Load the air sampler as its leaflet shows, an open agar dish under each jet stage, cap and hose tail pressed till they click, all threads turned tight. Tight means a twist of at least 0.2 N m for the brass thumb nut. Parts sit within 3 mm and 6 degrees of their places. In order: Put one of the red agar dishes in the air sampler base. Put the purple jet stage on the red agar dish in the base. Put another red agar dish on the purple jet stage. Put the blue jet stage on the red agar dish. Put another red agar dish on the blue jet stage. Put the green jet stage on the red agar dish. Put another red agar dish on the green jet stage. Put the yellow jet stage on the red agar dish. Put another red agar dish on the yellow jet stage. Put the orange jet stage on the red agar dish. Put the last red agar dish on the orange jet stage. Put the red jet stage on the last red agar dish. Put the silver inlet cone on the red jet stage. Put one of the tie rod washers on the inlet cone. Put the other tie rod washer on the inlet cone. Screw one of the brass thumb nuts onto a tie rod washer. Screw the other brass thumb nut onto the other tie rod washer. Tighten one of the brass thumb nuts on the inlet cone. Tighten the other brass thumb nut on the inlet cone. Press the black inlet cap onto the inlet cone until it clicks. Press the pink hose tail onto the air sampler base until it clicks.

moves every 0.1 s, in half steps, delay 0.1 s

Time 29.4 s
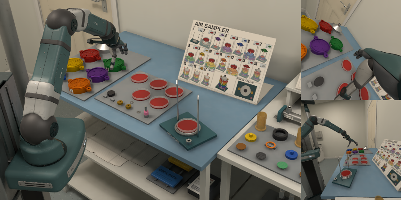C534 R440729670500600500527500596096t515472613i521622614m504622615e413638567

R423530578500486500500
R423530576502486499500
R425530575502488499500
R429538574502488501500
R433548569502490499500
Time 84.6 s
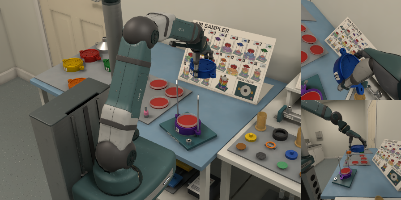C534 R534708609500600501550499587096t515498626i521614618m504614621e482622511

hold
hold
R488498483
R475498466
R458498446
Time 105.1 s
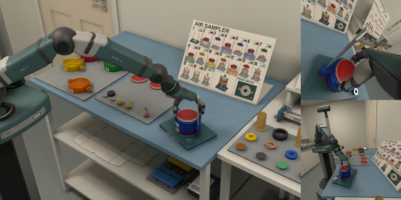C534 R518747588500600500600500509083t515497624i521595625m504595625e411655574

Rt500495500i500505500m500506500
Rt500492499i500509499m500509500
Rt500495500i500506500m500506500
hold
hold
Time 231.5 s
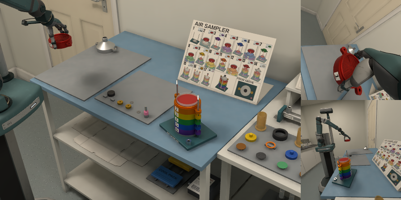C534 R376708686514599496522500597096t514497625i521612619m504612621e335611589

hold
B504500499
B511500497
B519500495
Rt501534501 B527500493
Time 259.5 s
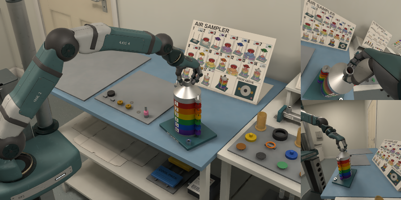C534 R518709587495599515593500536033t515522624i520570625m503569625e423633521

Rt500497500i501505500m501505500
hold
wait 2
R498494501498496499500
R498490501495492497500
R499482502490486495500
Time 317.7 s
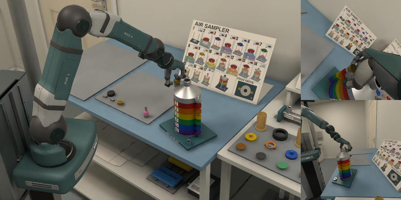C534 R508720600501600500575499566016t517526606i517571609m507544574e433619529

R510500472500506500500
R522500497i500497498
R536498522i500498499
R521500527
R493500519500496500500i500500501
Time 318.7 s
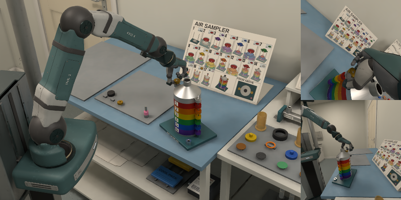C534 R508720606500600500573500568017t518524607i517569608m507544574e435621533

R468500472t501502499
R482498468500502500500t500501499
R509500483500504500500t499500500
R525502486500506500500
R526500475500508500500
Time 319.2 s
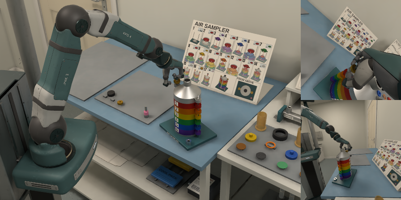C534 R507721601501600500574500567016t518525606i517570608m507544574e433619530

R515498468500508500500i499498499
R510500472
R523500499i500497499
R537500524
R521502527
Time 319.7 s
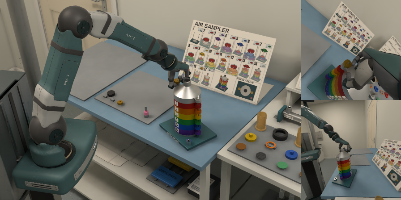C534 R513720599501600500577500564016t517525607i517568607m507544574e436621530

R493500517500498500500i500501500
R483498505
hold
R499502502500500500500
Rt503501499
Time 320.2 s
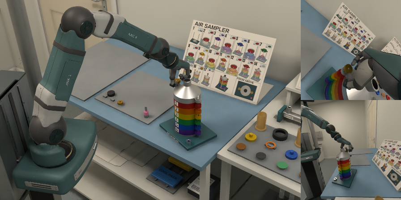C534 R512721601500600500576500565017t515525607i517569607m507544574e436621531

R499500502
R491500511500496500500
R486500521500494500500t503501499
R488500529500494500500t504502499
R492500528500496500500
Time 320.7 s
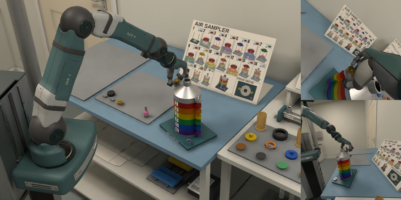C534 R509720604501600500574499567017t518524607i517569607m507544574e435621532

R480500502
R467500473
R480498468t498500500
R509498481500504500500
R525502486498506501500t498499501i500499500
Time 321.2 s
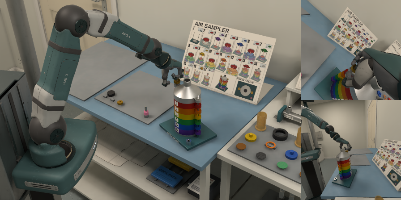C534 R506720602501600500574499567016t518526606i517570608m507544574e432619530

R524502476500506500500
R515500468500506500500i499498500
R510500472500506500500i500497500
R523500499i500496499
R537500524
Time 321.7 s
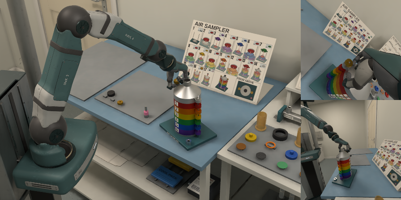C534 R511720597501600500577499564016t517525607i517568608m507544574e434620529

R521500527i500500499
R493500517500496500500i500501500
R476498516500494500500
R476500524500494500500
R483500532500494500500t503501499
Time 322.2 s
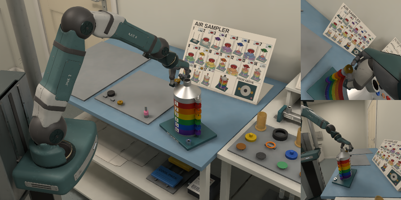C534 R510721602500600500575500566017t515524608i517568607m507544574e435621532

R488500529500494500500
R478500503t502503498
R468500472500500500500t500502498
R482498468500502500500t499501500
R509500481500504500500t499500500
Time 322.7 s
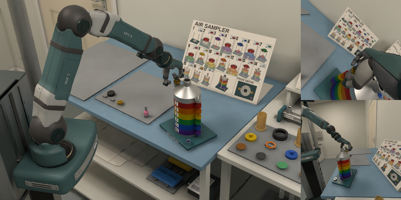C534 R505720602501600500573499568015t518526606i517569608m507544574e432619530

R525502486500506500500t499499501
R526500475500508500500
R515498468500508500500
R510500472500506500500
R523500499i500497499
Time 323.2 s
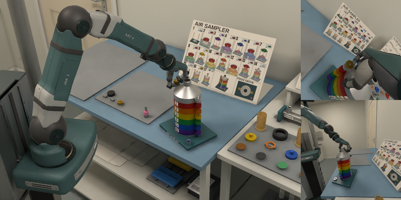C534 R510721597500600500577500564016t517525606i517569608m507544574e433619528

R537500524
R521502527500498500500i500499500
R491502517500496500500i500501501
R476498516500494500500
R476498524500494500500i500501500
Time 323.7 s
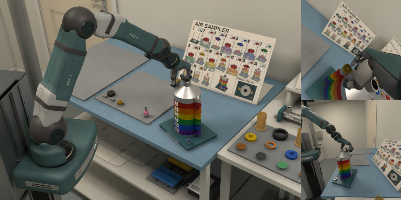C534 R511721601500600500576500566017t515524607i517568608m507544574e436621531

R483500532500494500500t503501499
R488500531500494500500
R487502512t502503498
R486500488500500500500
R498498473502504499500t500501500
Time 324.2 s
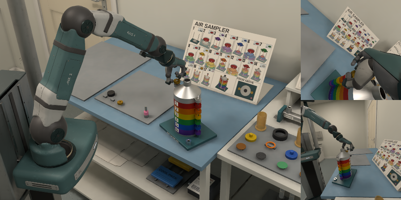C534 R507721605500600500573500568016t518526606i517569608m507544574e434621532

R514500471500506500500t499500500
R516502483
R508502491500502500500t499499500
hold
hold
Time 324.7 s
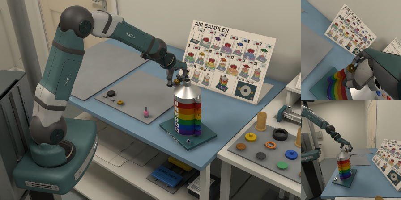C534 R509721601500600500575500566016t517525606i517569608m507544574e434620531

R500478500
R498454501
R491426505500498500500
R483412512500496500500t499496500i499504500
R458424526500490500500
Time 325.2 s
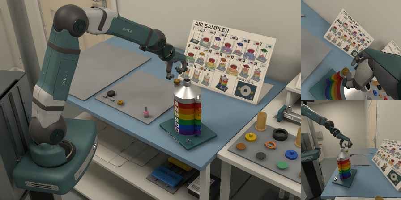C534 R508708602501600500574499567017t517524606i517569608m507544574e429617527

R431446542500484500500
R413476552499480502500i500501500
R409502557499480502500
R411526557501480502500
R412540554500480500500
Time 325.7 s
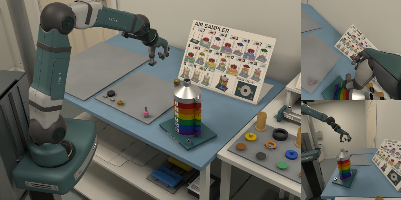C534 R488703615500600500562500578022t516521606i517573608m507544574e422615526

R413554552500480500500
R419564550500482500500
R422568547500482500500
R424570544500482500500
R424570544500484500500
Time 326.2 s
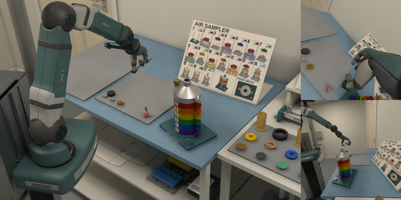C534 R467719627500600499548500588022t516521606i517573608m507544574e421618535

R426570546501484502500
R426572546502484499500
R427574543502484499500
R437582534500486500500
R450588528500490500500
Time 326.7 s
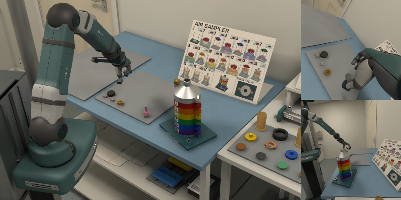C534 R450739637500600499534501594022t516521606i517573608m507544574e421625550

R468594518500494500500
R482594510
R492576502502498499500
R496552501502500499500
R498526499
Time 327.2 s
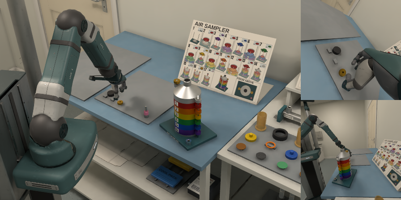C534 R445760640500600500531500595022t516521606i517573608m507544574e424636562

hold
hold
hold
R500510500
R500522500
R500530500
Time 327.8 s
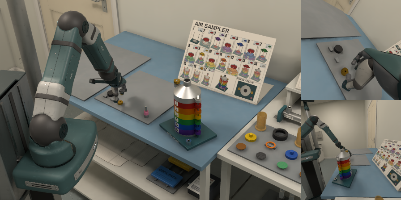C534 R445762640500600500531500595022t516521606i517573608m507544574e424638564

R500530500
R500528500
R499526498
hold
R499506498
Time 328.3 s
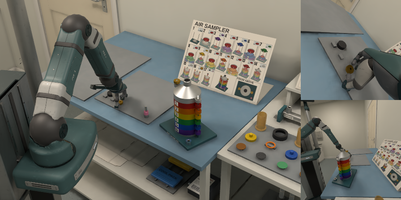C534 R445769640500600500531500595022t516521606i517573608m507544574e425642567

hold
R500500500t501505500i501495500
hold
Ri501495500
Ri500495500
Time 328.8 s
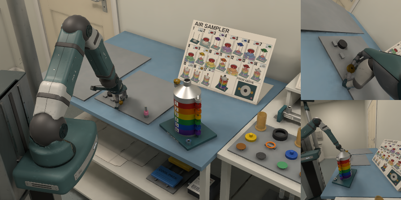C534 R445770640500600500531500595015t517526606i518568608m507544574e425642568

Ri500495500
Rt500501500i500495500
Rt500499500i500499499
Rt500501500i500498499
Rt500503499i501497498m500500497
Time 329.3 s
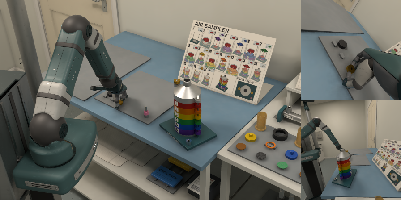C534 R445770640500600500531500595013t517526606i518564608m507544574e425642568

Rt500504498i501496498
Rt500505498i501495498m500500497
Rm500500497
Ri501494498m500500497
Rm500500497
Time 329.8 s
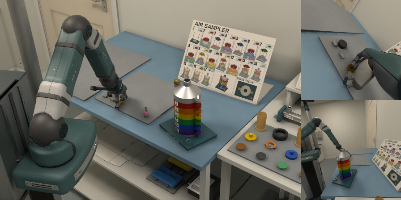C534 R445770640500600500531500595010t517529606i518564608m507544569e425642568

Rm500500497
R500488500
R500468500m500500497
R499440498
R499414498
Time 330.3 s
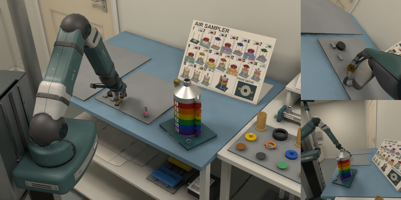C534 R445763640500600500531500595010t517529606i518564608m507544565e424638564

R503400497m500501498
R508394493500502500500
R520398483500506500500
R535406471500508500500
R548416460500512500500
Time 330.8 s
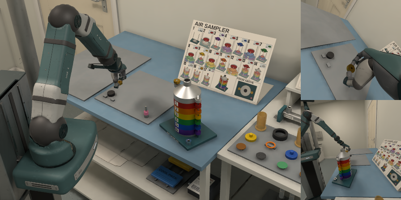C534 R449737637500600501535499594010t517529606i518564608m507545563e421624548

R561422452498516501500
R566428449498516501500
R567430446500516500500
R567430446500518500500
R567430446500518500500
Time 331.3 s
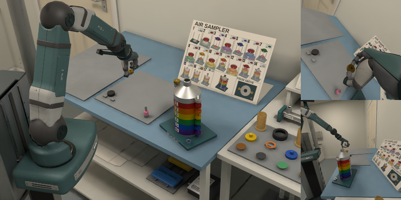C534 R465718624500600501548500587010t517529606i518564608m507545563e419616532

R569432445498518501500
R570434443498518501500
R576442439500520500500
R579454436499520498500
R584470433499522498500
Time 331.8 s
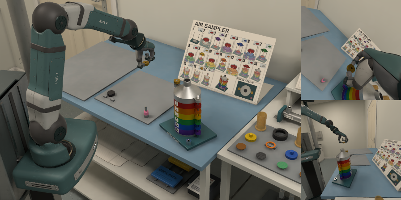C534 R483702609500600501563500578010t517529606i518564608m507545563e418613521

R588482431500524500500
R589492429500524500500
R588498427498522501500
R588500427498522501500
R588500427499522498500
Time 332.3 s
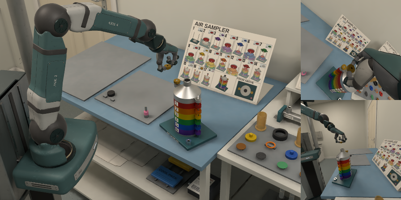C534 R505700591499600500578501563010t517529606i518564608m507545563e422613519

R588504425499522498500
R588506425499522498500
R578524434500520500500
R565548447500516500500
R543562462499510498500
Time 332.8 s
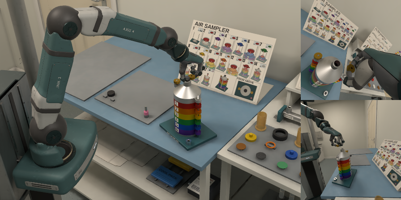C534 R525705575499600500588501548010t517529606i518564608m507545563e431616519

R521556479
R506538492
R501516498
R501504498t501502499
hold
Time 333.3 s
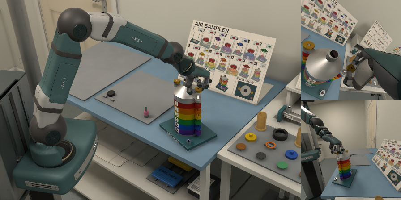C534 R528713572500600500589500546010t518529606i518564608m507545563e435618520

hold
R500502500
R500506500
R500508500501502502500
R499510498
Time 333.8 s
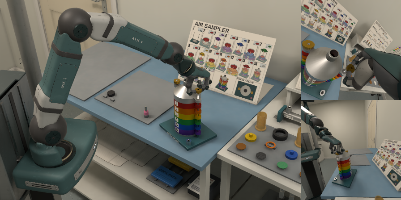C534 R528714572500600500589500546011t518529606i518564608m507545563e436618521

R499510498
R500510500
R500510500
R500510500
R500510500
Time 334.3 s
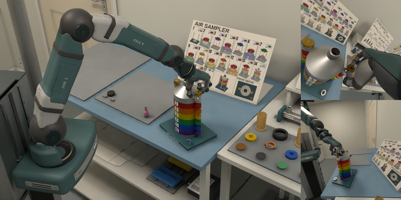C534 R528717572499600500589500545011t518529606i518564608m507545563e437619521

R500510500
R500510500
R500510500
hold
R499502498
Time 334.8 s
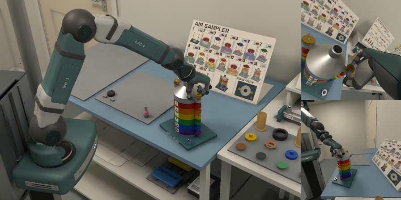C534 R528720572499600500589500545011t519529606i518564608m507545563e438619522

R499500498
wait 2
Rt499501499i500497499
R497500503499498498500t500499500i500499500
R490500516499494498500t500498500i500502500
R483500526500494500500t500496501i500503500
R476500516500496500500t500497500
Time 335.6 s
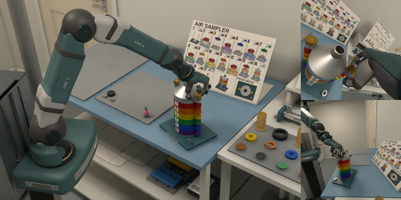C534 R526720575500600500588500548014t519527607i518566608m507545563e438619523

R474498497i500503500m500499503
R491498486t499500500m500499507
R512500486500504500500t499500500m500498507
R521502479500506500500i499499499m500500506
R518500469500508500500
